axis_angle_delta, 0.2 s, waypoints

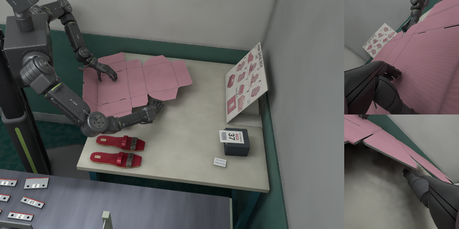R 572 -144 781, 11 21 -97, 49 83 24, 23, tips 46 87 62, 22 120 81, 4 126 89, -15 122 82, -34 103 71. L 380 173 814, 26 -13 -96, -81 51 -29, 81, tips 13 8 103, 17 -88 105, 3 -90 105, -11 -90 102, -24 -88 86. Base. Camera 248 -1333 2045, 24 66 -71, 95 -29 6

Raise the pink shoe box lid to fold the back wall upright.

right position: 2.2 5.3 -0.3; rotation: -0.36 -0.90 -0.25 0.3; gripper: 2.4; thumb: 0.0 0.0 0.1; index: 0.1 0.0 0.0; middle: 0.0 0.3 -0.4; ring: 0.0 0.0 0.0; little: 0.0 0.0 0.0
left position: 0.1 0.1 -0.1; rotation: -0.37 -0.89 -0.28 0.1; thumb: -0.2 -0.3 0.0; index: 0.0 -0.1 -0.1; middle: 0.0 0.0 0.0
base: 0.0 0.0 0.0
